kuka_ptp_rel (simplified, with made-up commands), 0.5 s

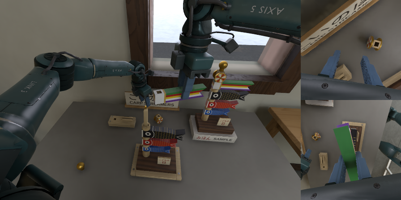R joints 114 -3 -97 69 -62 90 122, 439 94 361, -4 3 -100, -78 -62 1, 21. L joints 88 39 -110 61 -79 60 -8, 611 310 117, 17 -9 -98, -46 -89 1, 45. Torso joints 406. Base. Camera 107 37 595, 70 33 -63, 43 -90 0

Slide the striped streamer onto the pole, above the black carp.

R: PTP_REL {A1 -1.81, A2 -10.91, A3 -2.64, A4 -17.32, A5 0.54, A6 0.42, A7 10.12}
R: GRIP(0.0)
